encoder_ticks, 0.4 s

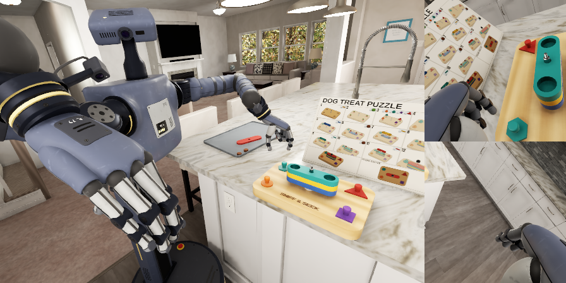R joints 45 124 -30 123 112 -58 14, 366 -439 1233, 0 0 -100, 100 0 0, 96, tips 15 -12 123, 21 106 124, 4 106 125, -13 107 122, -28 104 102. L joints 88 54 -94 125 49 -77 91, 511 174 1043, 4 -13 -99, -98 -20 -1, 36, tips 15 -11 125, 15 -81 126, 7 -44 74, -10 -40 66, -21 -39 60. Torso joints 760. Base. Camera 540 -584 1409, -35 85 -40, 94 34 -9
2561,3462,1712,3443,3326,1393,2212,96,15,-12,123,21,106,124,4,106,125,-13,107,122,-28,104,102,3055,2661,981,3471,2606,1176,3088,36,15,-11,125,15,-81,126,7,-44,74,-10,-40,66,-21,-39,60,760,0,0,2048

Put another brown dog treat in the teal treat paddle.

2560,3463,1717,3441,3328,1390,2212,96,15,-12,123,21,106,124,4,106,125,-13,107,122,-28,104,102,3044,2731,958,3581,2580,1014,3272,19,15,-21,124,15,-70,125,7,-44,74,-10,-40,66,-21,-39,60,758,0,0,2048
